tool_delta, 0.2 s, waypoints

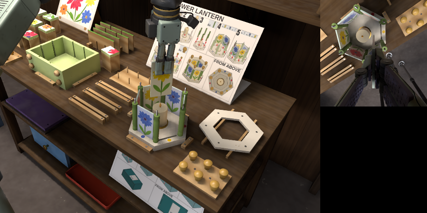R 25 429 679, -1 100 0, 29 0 -96, 3. Camera 701, 3 64 77, 100 -4 0

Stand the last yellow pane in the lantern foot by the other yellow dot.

R519529514499501491497
